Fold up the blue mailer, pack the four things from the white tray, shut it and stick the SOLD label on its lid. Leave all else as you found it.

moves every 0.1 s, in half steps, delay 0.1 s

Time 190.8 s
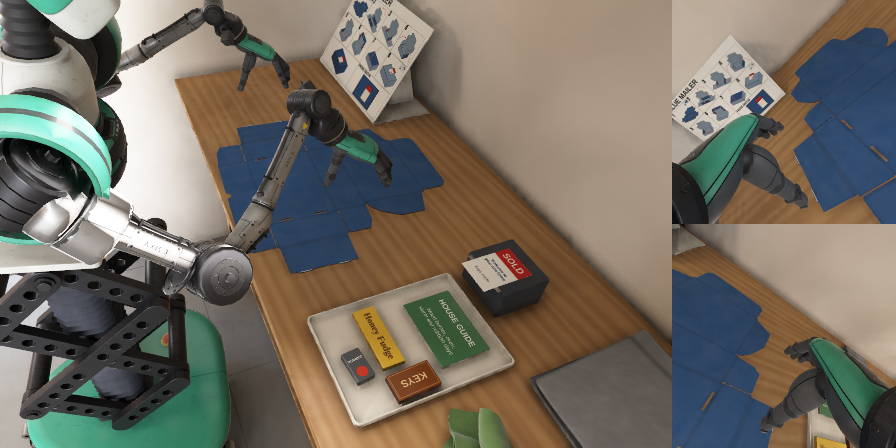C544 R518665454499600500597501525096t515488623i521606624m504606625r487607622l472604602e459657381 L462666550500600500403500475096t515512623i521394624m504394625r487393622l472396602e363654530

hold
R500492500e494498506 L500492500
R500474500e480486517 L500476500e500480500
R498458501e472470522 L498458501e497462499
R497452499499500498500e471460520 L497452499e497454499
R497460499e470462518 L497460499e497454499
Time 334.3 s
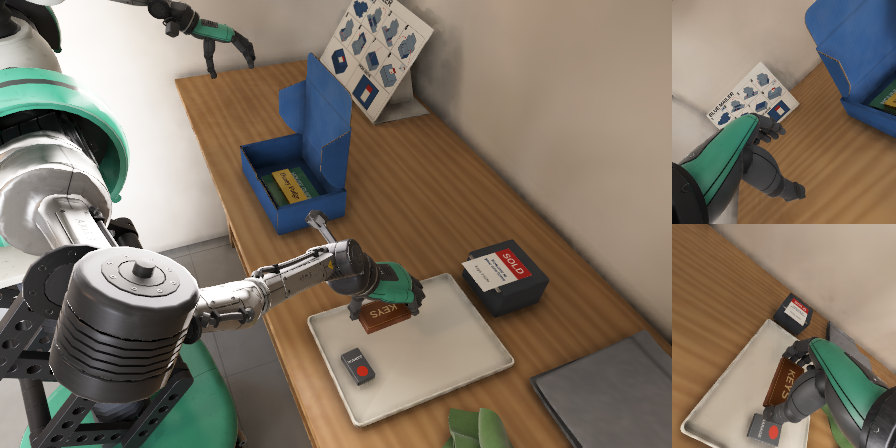C544 R525676383499600508591498542080t516500624i521594625m504595625r488595621l473591609e462586307 L441655552524597506406524478084t515503625i521404626m504403626r487403621l472403606e328595525

R435496585
R435496585501498502500
R437496584
R437496584
R435496585
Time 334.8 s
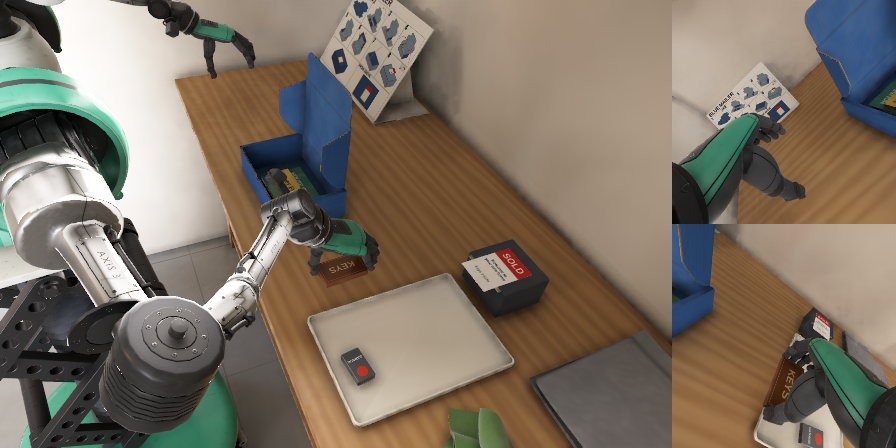C544 R507674406498600508590498543080t516500624i521594625m504595625r488595621l473591609e465608310 L441655552524597506406524478084t515503625i521404626m504403626r487403621l472403606e328595525

R437496584e511598566
R438496586e511590578
R440498587e509584590
R446500590e505576597
R449500593e502564602
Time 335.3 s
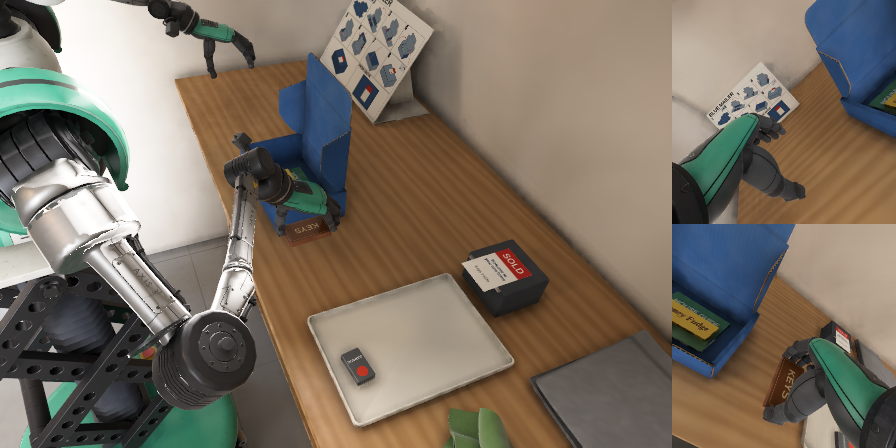C544 R491674430498600508590498543080t516500624i521594625m504595625r488595621l473591609e468635329 L441655552524597506406524478084t515503625i521404626m504403626r487403621l472403606e328595525

R451500594
R456502595
R458502594t499520500m500494500r501496501
R458502596
R458502596e488512603
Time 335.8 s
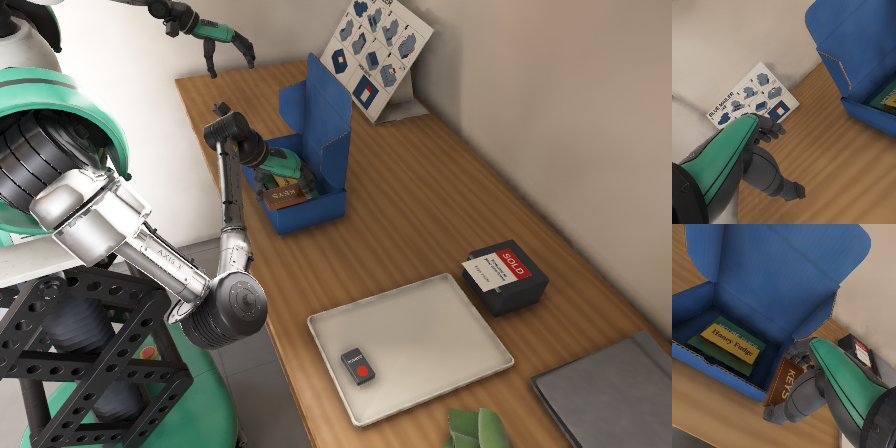C544 R478674456498600508590499543080t516500624i521594625m504595625r488595621l473591609e467648359 L441655552524597506406524478084t515503625i521404626m504403626r487403621l472403606e328595525

R460502595r500498500e487502599
R469504597e483496594
R481506595
R509510583
R532514570
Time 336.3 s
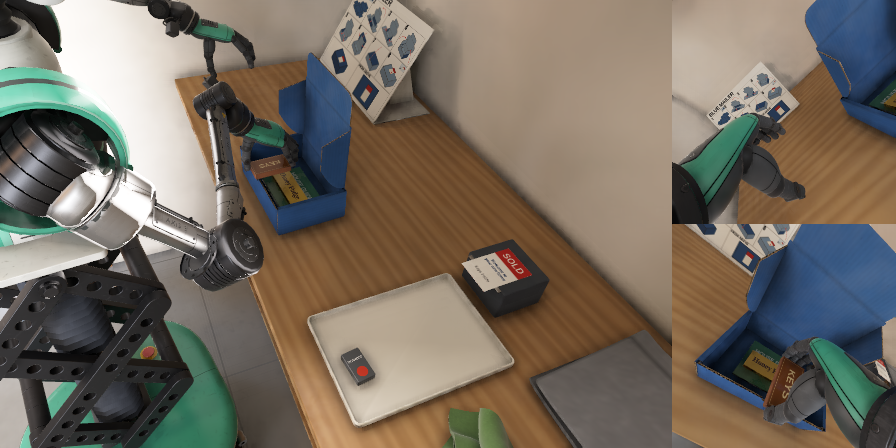C544 R469675482498600507590499543080t515500624i521594625m504595625r488595622l473591609e462649386 L441655553524597506406524478084t515503625i521404626m504403626r487403621l472403606e328595525

R540526556
R537538542
R525554523
R513562508
R504558499
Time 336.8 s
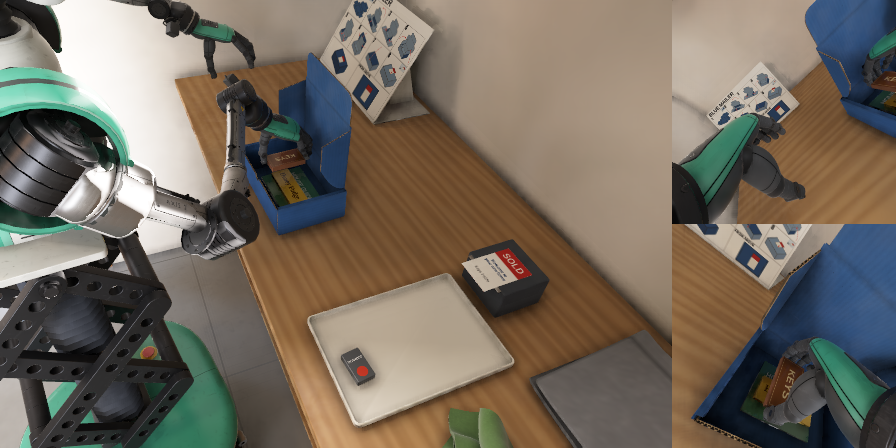C544 R477684496498600507590499543080t515500624i521594625m504595625r488595622l473591609e460646397 L441655553524597506406524478084t515503625i521404626m504403626r487403621l472403606e328595525

R503544497e498506494
R501524497
hold
hold
Rt500515501i499492501m500496501
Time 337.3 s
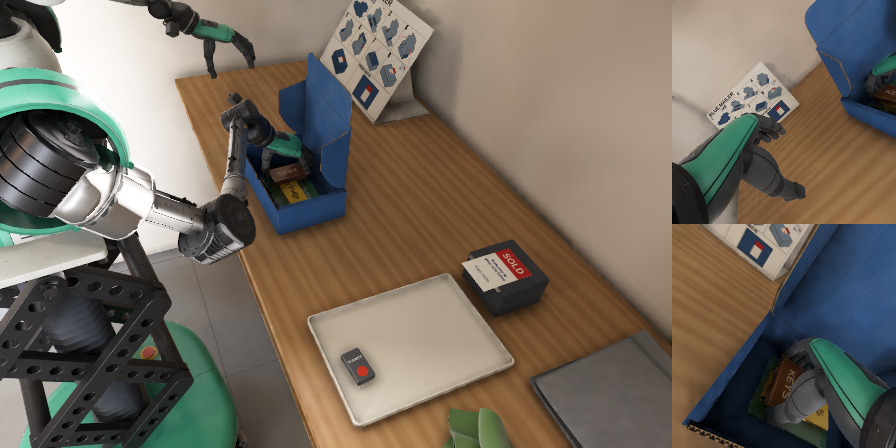C544 R478694497498600508590498543080t515500624i521594625m504595625r488596622l473591609e459647396 L441655552524597506406524478084t515503625i521404626m504403626r487403621l472403606e328595525

Rt500505500i500497500m500498500r500499500
R500498500t500499500i500501500m500501500r500501500
R500496500t500499500i500501500r500502500l500501499
Rt500499500i500502500m500502500r500502500l500502499
R499494498t500498500i500502500m500503500r500503500l500503499
R499480498t500494500i500505500m500505500r500506500l500507497
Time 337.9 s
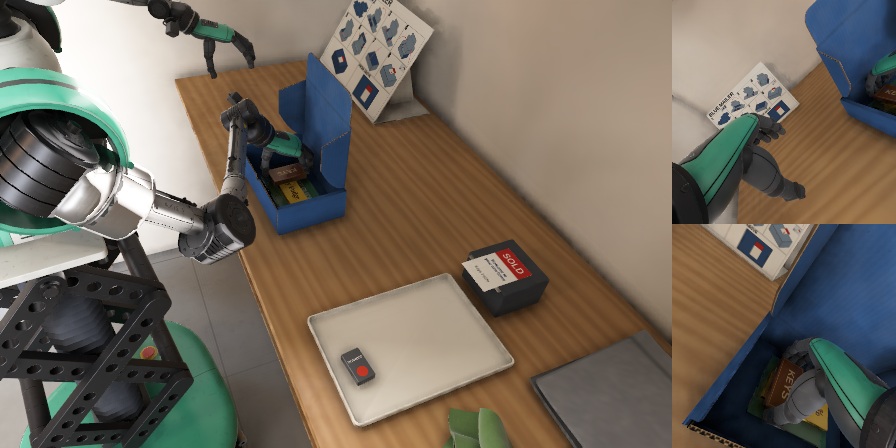C544 R477693497498600508590498543085t515497624i521597625m504597625r488597622l474590609e459647396 L441655552524597506406524478084t515503625i521404626m504403626r487403621l472403606e328595525

R500470500r500504500l500507497
R500478500t500497500l499508497
R500492500
Rl498506497
hold
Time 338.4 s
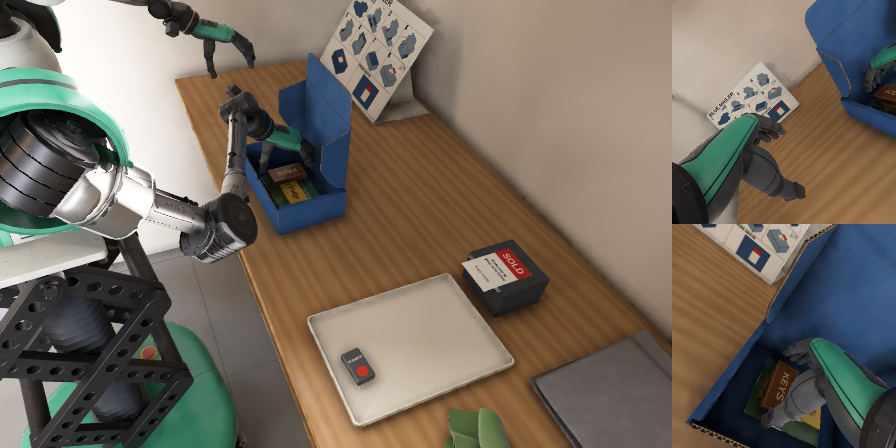C544 R477689496498600508590498543095t515492624i521602625m504601625r488602622l473599605e459647396 L441655552524597506406524478084t515503625i521404626m504403626r487403621l472403606e328595525

R499492498t500504500i500496500m500497500r499497500l499503498
R492458490t500510500i500490500m500491500r499492500l500498501
R482428478t500513500i500487500m500487500r500488500l500496502
R465438453t500512500i500487500m500487500r500488500l500496502
R453464427t500513500i500487500m500488500r500488500e510516448
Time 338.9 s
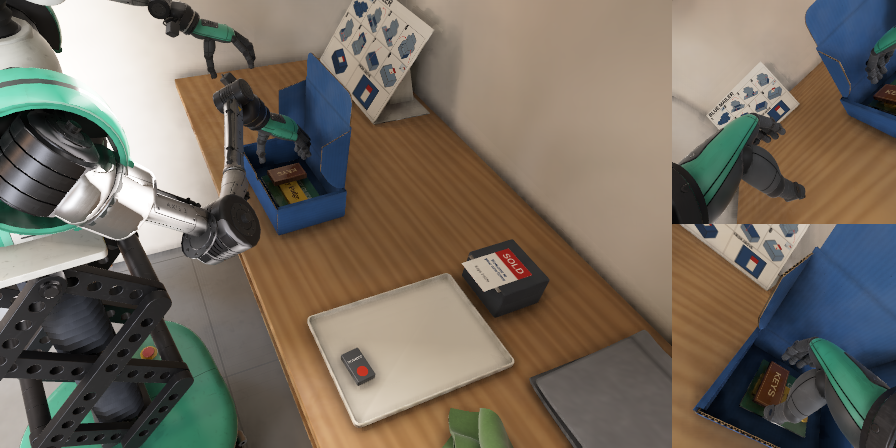C544 R475679493498600508590498543072t515503624i521590625m504591625r487592622l472599605e461646395 L441655553524597506406524478084t515503625i521404626m504403626r487403621l472403606e328595525

R470482409t500507500i500494500m500489500r500489500l500499501
R499490401t500506500i500495500m500495500r500495500
R522496400t500499500i500499500m500499500r500496500
R536496399t500509500i500494500m500499500l501494502
R541496402t500501500i500498500m500498500l500499501e522486400
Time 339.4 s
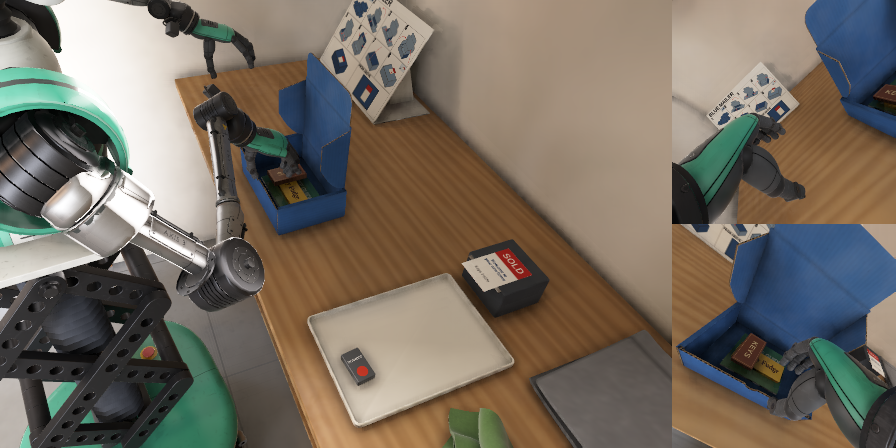C544 R472675468498600509590498543053t515512624i521580625m504580625r487580622l472597606e464650374 L441655552524597506406524478084t515503625i521404626m504403626r487403621l472403606e328595525

R541498402t500506500i500497500l500495502e520478396
R541498402t500499500i500501500l500488502e512472395
R541496402l500489502e506464392
R542496404
R542498404498498501500l500497500
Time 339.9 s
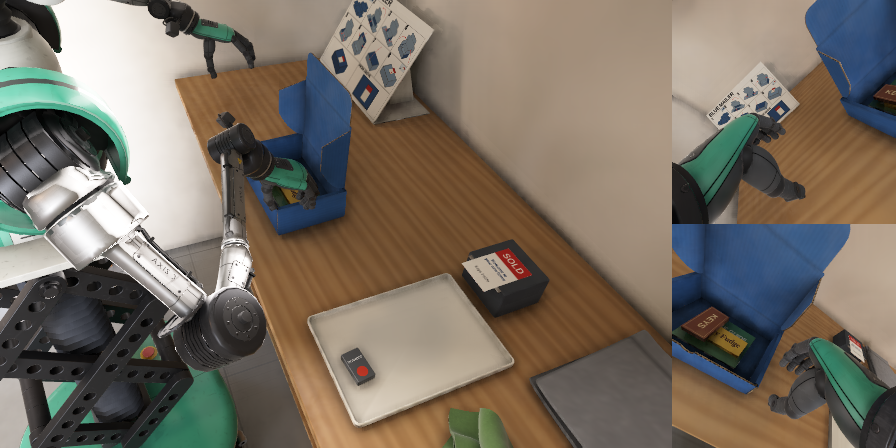C544 R484674442498600508590498543047t515516624i521578625m504578625r487579622l473583609e468644345 L441655552524597506406524478084t515503625i521404626m504403626r487403621l472403606e328595525

R544498403498496501500
R544500405
R544500405500496500500
R544500405500494500500
R544500405
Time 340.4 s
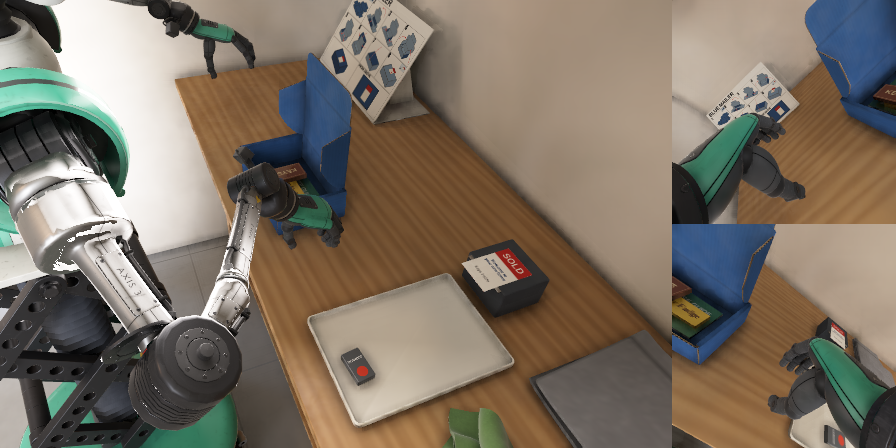C544 R496674415498600508589498546047t515516624i521578625m504578625r487579622l473581609e465623317 L441655552524597506406524478084t515503625i521404626m504403626r487403621l472403606e328595525

R545498407500496500500
R547498406500494500500
R546500405500494500500e479366492
R546500405500496500500e475398500
R546500405500496500500
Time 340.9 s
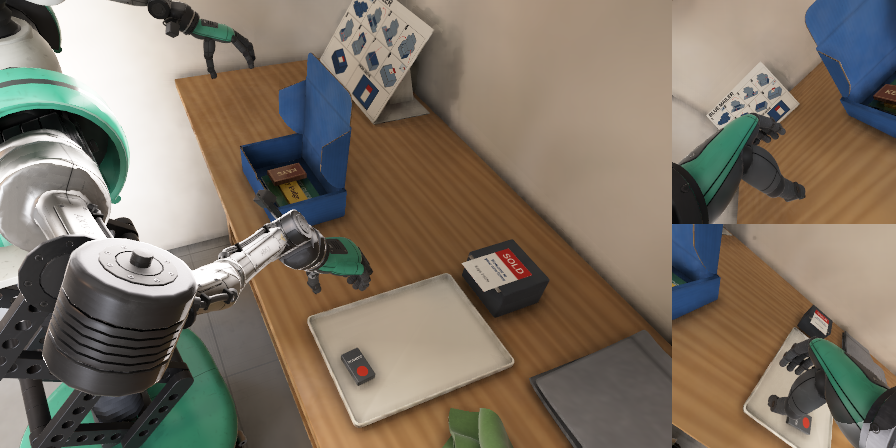C544 R508674390497600508586498550048t515516624i521578625m504578625r487579622l473581609e461583307 L441656552524597506406524478084t515503625i521404626m504403626r487403621l472403606e328595525

R543508408500494500500
R541522415
R529554440498498501500
R513578470
R503556491
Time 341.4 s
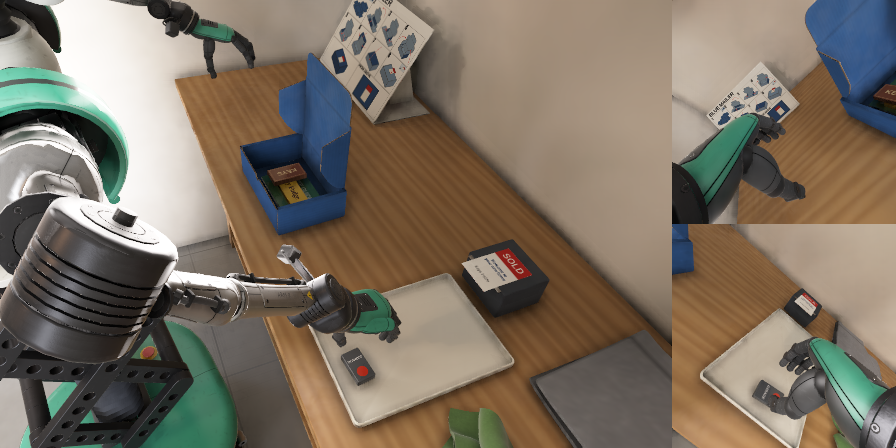C544 R517682369497600507585499553048t515516624i521578625m504578625r487579622l473581609e459573307 L441655552524597506406524478084t515503625i521404626m504403626r487403621l472403606e328595525

R502518499
R500500500499500498500
hold
hold
hold
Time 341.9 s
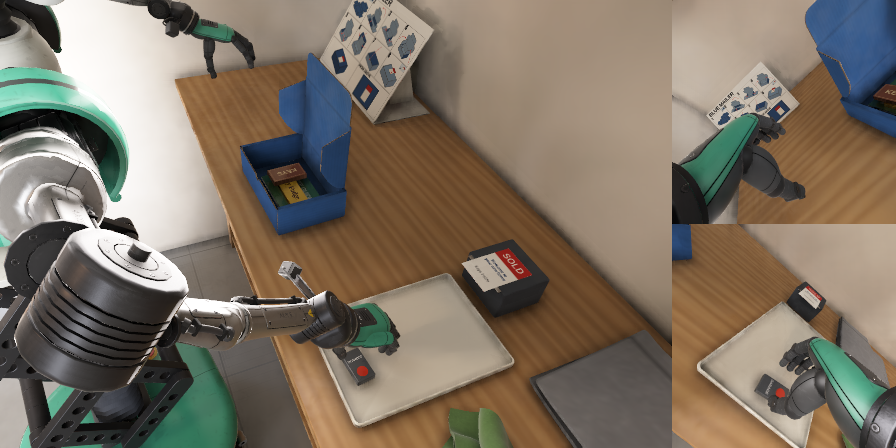C544 R518687368497600507584498554048t515516624i521578625m504578625r487579622l473581609e460580306 L441655552524597506406524478084t515503625i521404626m504403626r487403621l472403606e328595525

hold
R505520496500504500500
R509540495500506500500
R507546496
R503542497500502500500
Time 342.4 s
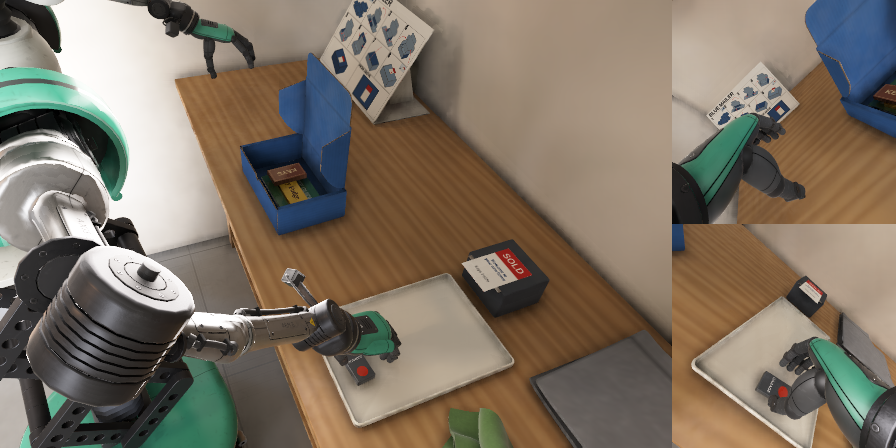C544 R519693367497600507586499551048t515516624i521578625m504578625r487579622l473581609e460584306 L441655552524597506406524478084t515503625i521404626m504403626r487403621l472403606e328595525

R502532499
R500520500
R500510500
hold
hold
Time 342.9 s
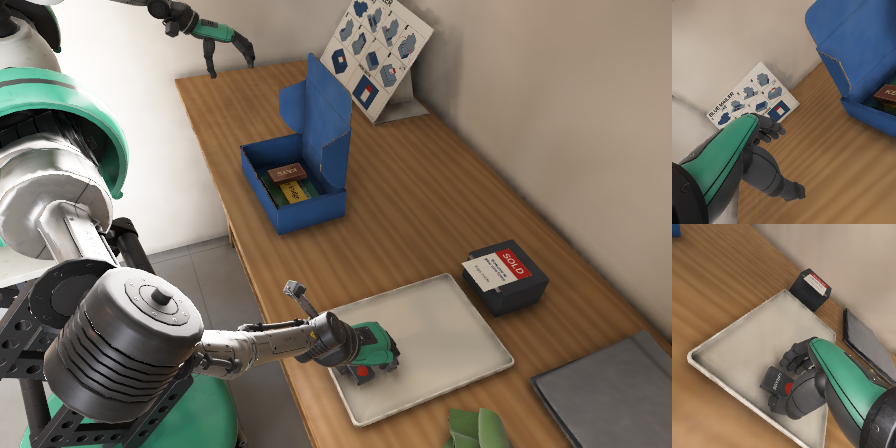C544 R519699367498600507586498551048t515516624i521578625m504578625r487579622l473581609e461591306 L441655552524597506406524478084t515503625i521404626m504403626r487403621l472403606e328595525

hold
Rt500505500i500495500m500495500r500495500l500496500
hold
Ri500495500r500495500l500496500
Ri500495500m500495500r500495500l500496500
Rt500505500r500495500l500496500
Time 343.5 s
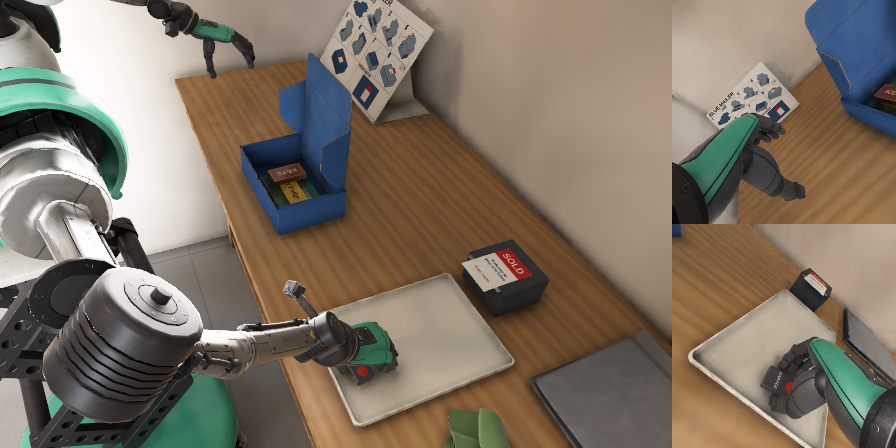C544 R519699367497600507586499551041t515517624i521573625m504574625r487574622l473577609e461591306 L441655552524597506406524478084t515503625i521404626m504403626r487403621l472403606e328595525

Ri500495500m500496500r500495500l500496500
Ri500495500m500496500r500495500l500496500
Rt500506500m500496500r500495500l500496500
Ri500495500m500496500r500495500l500495500
Rt500502500i500501500m500496500r500495500l500495500
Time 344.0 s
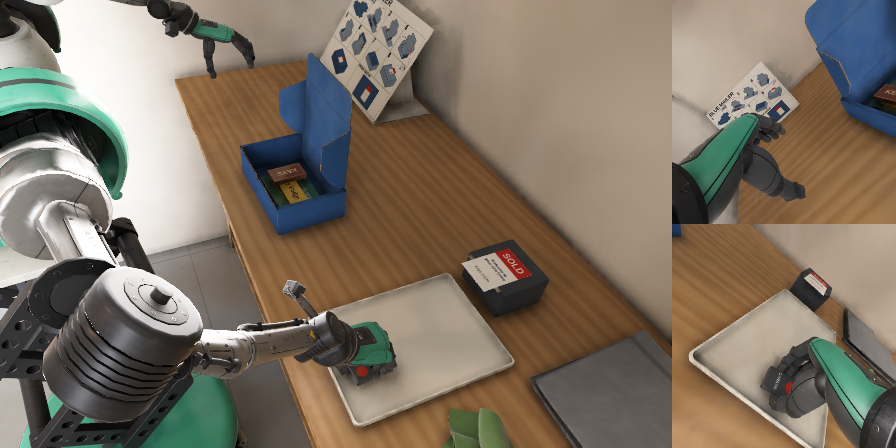C544 R519699367497600507586499551034t515518625i521567625m504567625r487566622l473570609e461591306 L441655552524597506406524478084t515503625i521404626m504403626r487403621l472403606e328595525

R502506499i500501500m500495500r500499500l500495500
Rt500505499i500498499m500501500r500499500l500494500
Rt501512498i500494499m500500499r500498499
Rt501519497i500491498m500498499
Rt502522496i499490498m500496499r500497499
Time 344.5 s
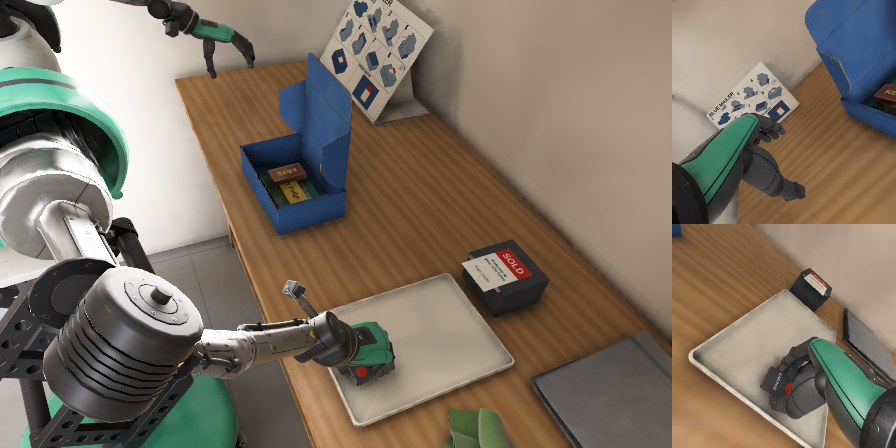C544 R519699367497600507586499551033t515518624i521565625m504566625r487564622l473562609e461591306 L441655552524597506406524478084t515503625i521404626m504403626r487403621l472403606e328595525

Rt501521496
Rm500496499
Ri500490497r501497499
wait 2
R502496499
R502482499
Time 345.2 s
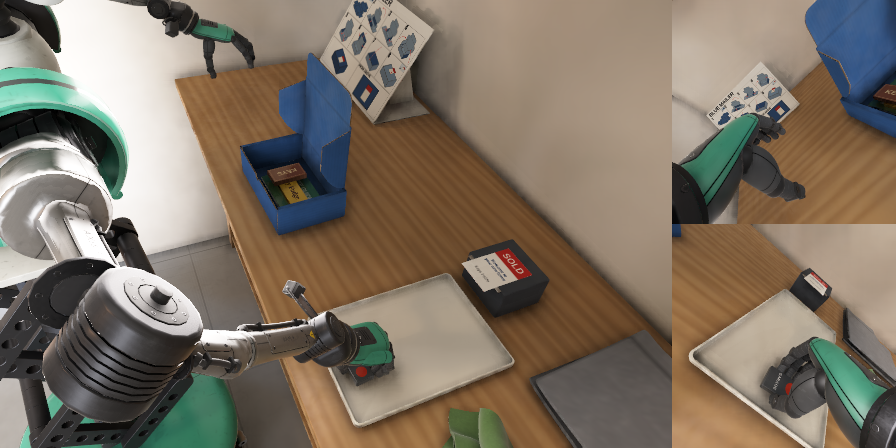C544 R519699367497600507586499551031t515519625i521565626m504565625r488564622l473562609e461591306 L441655552524597506406524478084t515503625i521404626m504403626r487403621l472403606e328595525

R503452501
R499426503
R493416511
R485420526
R475442552500502500500
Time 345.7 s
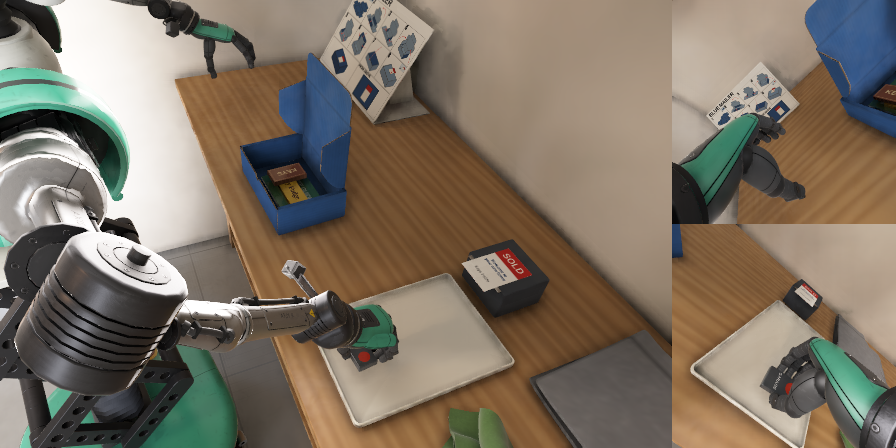C544 R519685368498600507586498551031t515519625i521565626m504565625r488564622l473562609e459578306 L441655552524597506406524478084t515503625i521404626m504403626r487403621l472403606e328595525

R464464575500504500500
R456482590
R453492594501502502500
R454496595501504502500
R454496595500504500500
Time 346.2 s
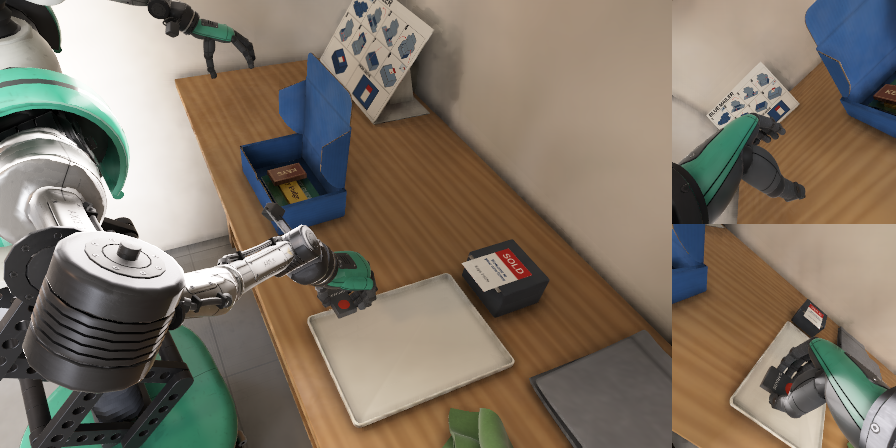C544 R509675388498600507587499549031t515519625i521565626m504565625r488564622l473562609e460582306 L441655552524597506406524478084t515503625i521404626m504403626r487403621l472403606e328595525

R454496595502504499500
R454496595
R454496595500504500500
R454496595
R454498595499502498500
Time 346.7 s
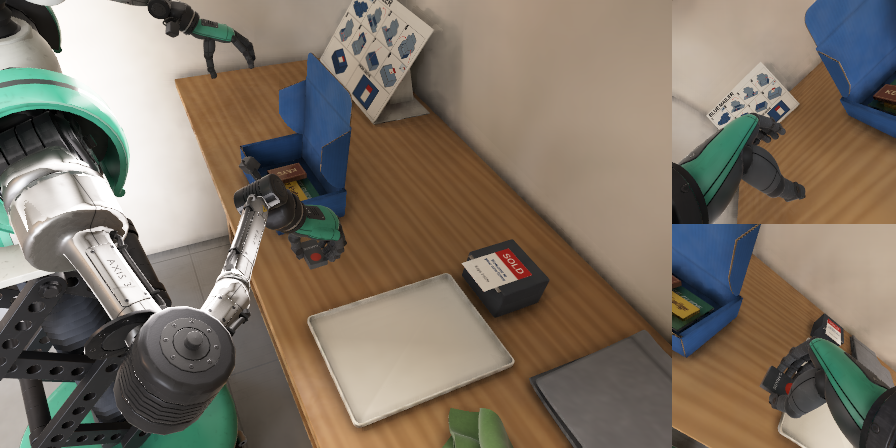C544 R496674414498600508589499545031t515519625i521565626m504565625r488564622l473562609e466617314 L441655552524597506406524478084t515503625i521404626m504403626r487403621l472403606e328595525

R456500597500502500500
R456500597500502500500
R456502597e505562610
R459504598e502548609
R463504599e498538608
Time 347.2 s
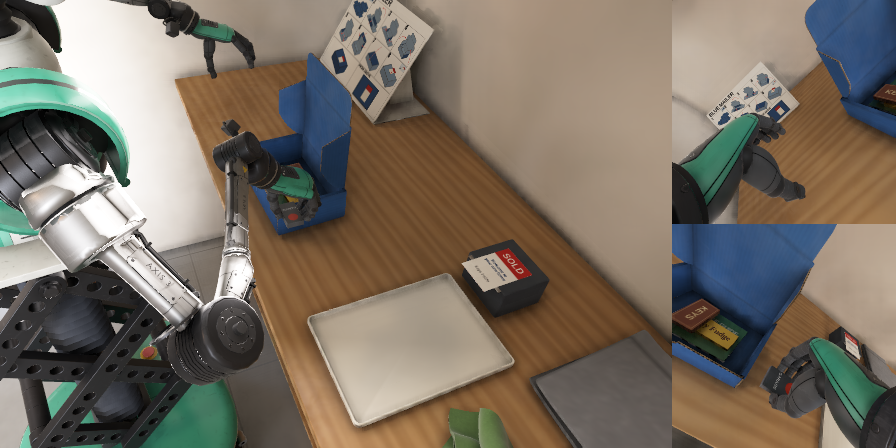C544 R485674441498600507590499543031t515519625i521565626m504565625r488564622l473562609e468642342 L441655552524597506406524478084t515503625i521404626m504403626r487403621l472403606e328595525

R470506599e495528605
R483508596e492516597
R509510583e495504580
R530514570t499520496i500489497r500498499e499496561
R540526558e501494546
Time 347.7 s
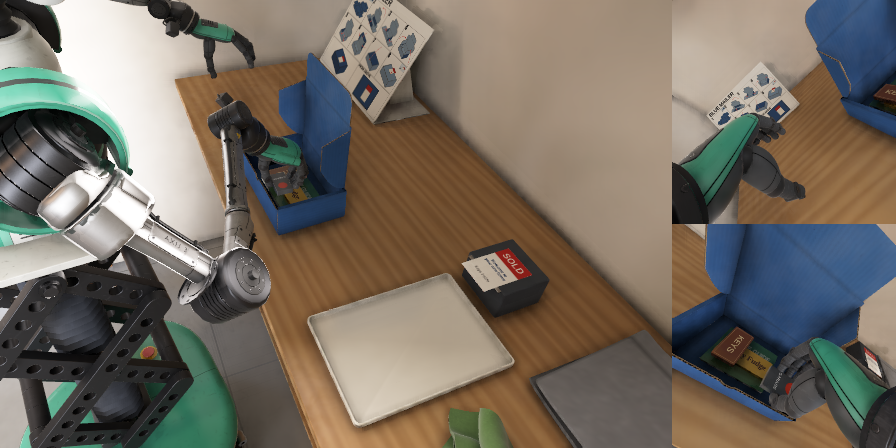C544 R479676467498600507590499544031t515519625i521565626m504565625r488564622l473562609e467649369 L441655553524597506406524478084t515503625i521404626m504403626r487403621l472403606e328595525

R538538544e498496532
R525554523e492504513
R511562509e489510497
R504558499e489512493
R503544497502502499500e491510492
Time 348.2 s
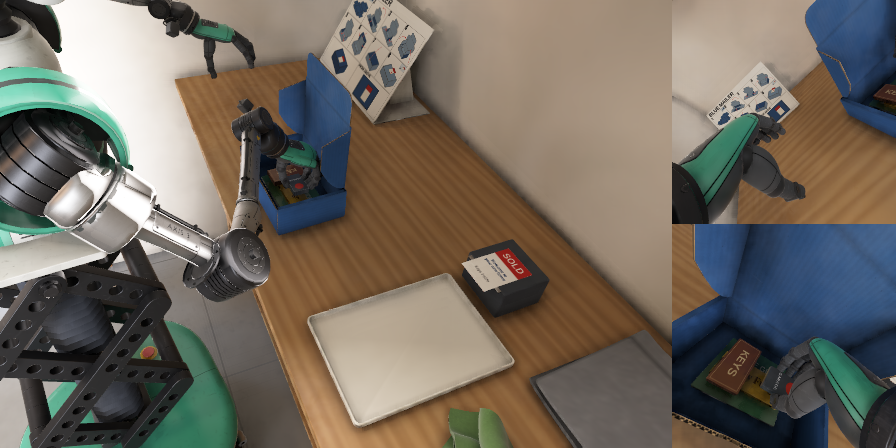C544 R487688477498600507590499544031t514519625i522565626m504565625r487565622l473562609e466649377 L441655553524597506406524478084t515503625i521404626m504403626r487403621l472403606e328595525

R503524497
R501508497
Rt502520496m501495498r500498500
hold
Rt501515498i499492498m500496499 Lt500498500i500502500m500502500r500504500l500503501
Rt500505499i500497499m500499499r500499499 Lt500492500i500507500m500508500r500509500l500508503
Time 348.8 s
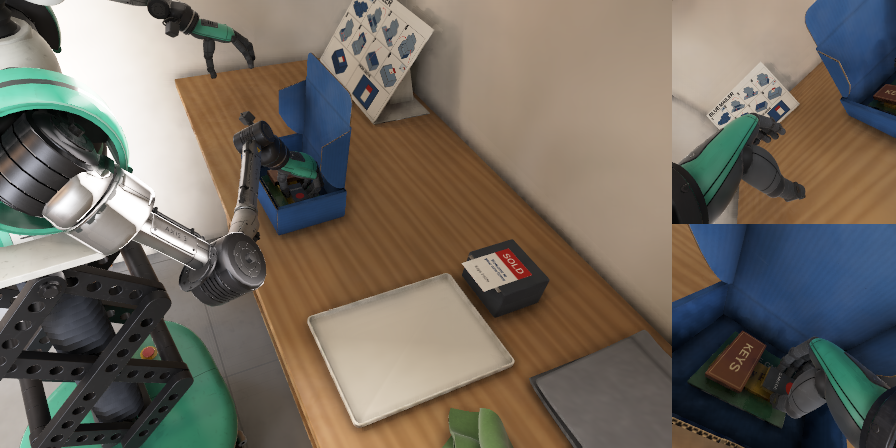C544 R487694477498600508590498543031t514519625i522565626m504565625r487565622l473562609e465650377 L441655552524597506406524478084t515503625i521404626m504403626r487403621l472403606e328595525

R499502498t500499500i500501500m499500500r500500499l500501500 Lt500489500i500511500m500511500r500511500l500506502
Rt500499500i500501500m500501500r500501500l500502500 Lt500497500i500501500m500501500r500504500l500501500
R499500498t500498500i500502500m500502500r500502500l500503500 L503494497t500483499i500508500m500504499r500504500l500501500
Rt500498500i500502500m500503500r500503500l500503500 L523466482501502491500t500498500i500503500m500504500
R500494500t500495500i500507500m500507500r500508500l500507500 L546436468503504484500t500498500i500503500m500505500l499499499
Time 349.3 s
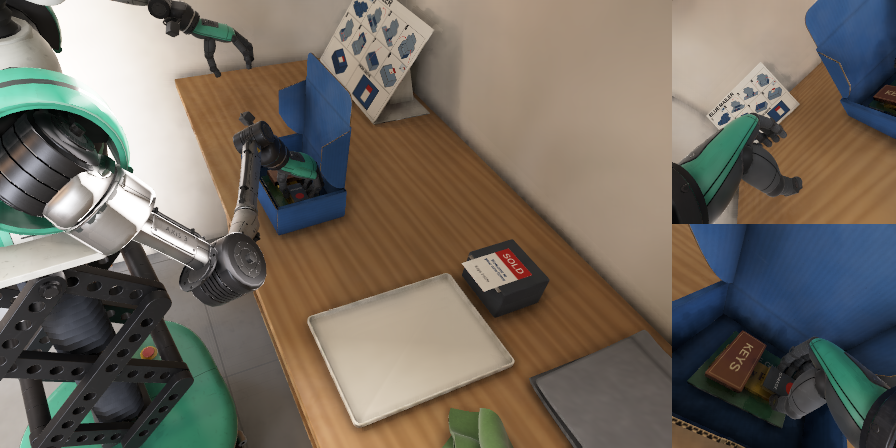C544 R487694477498600508590498543036t514517625i522567626m504567625r487567622l473564609e465650376 L442654552524597506406525478060t515488625i521414626m504412625r487414621l474415610e328595525

R500478500t500492500i500513500m500513500r500512500l500513500 L556422460504506482500i500500499
R499460498t501491500i500515500m500515500r500516500l499520500 L558422458504506480500
R495436491t501495500l500516500 L560424457503504478500
R485420480t501499500 L561430455503504478500
R465436457e511494471 L566446444504504475500
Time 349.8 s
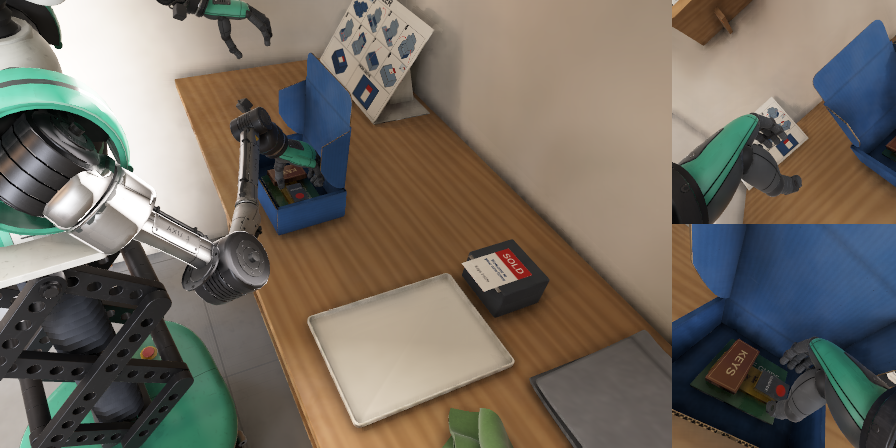C544 R486683476499600508590498543061t515508625i522584626m504584625r487584622l472586610e466649376 L458634541542590508411543484060t515490625i521416625m504415625r488415621l473416611e331600527

R452464432 L570464432505502471500
R467482412t500501500i499500500 L573480427504502469500
R491488404 L572490425506500468500
R517490404 L572494425506500468500i500500501
R532490405e511468399 L572494425504500469500
